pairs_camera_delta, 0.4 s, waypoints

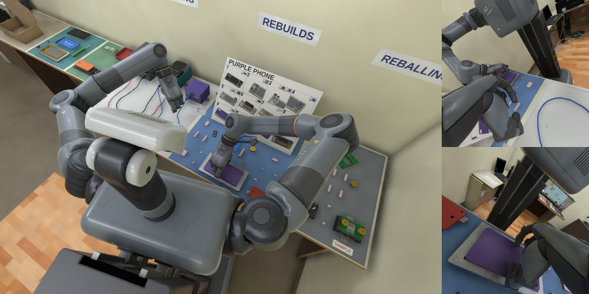R 7 93 903, 0 53 85, -61 67 -42, 20, tips 18 21 107, 26 71 109, 6 44 75, -13 40 66. L -208 -173 931, -2 53 85, -56 -71 43, 9, tips 17 -28 108, 26 -64 109, 6 -44 75, -13 -40 67. Base. Camera 843, 1 -52 -85

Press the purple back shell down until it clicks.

R: position x=+1 y=+8 z=+12 grip=+1 thumb thumb_x=+0 thumb_y=+0 thumb_z=+0 index index_x=+0 index_y=+1 index_z=+0 middle middle_x=+0 middle_y=+0 middle_z=+1 ring ring_x=+0 ring_y=+0 ring_z=+1 | L: position x=+0 y=+0 z=+0 grip=+1 thumb thumb_x=+0 thumb_y=+0 thumb_z=+0 index index_x=+0 index_y=+0 index_z=+0 middle middle_x=+0 middle_y=+0 middle_z=-1 ring ring_x=+0 ring_y=+0 ring_z=+0
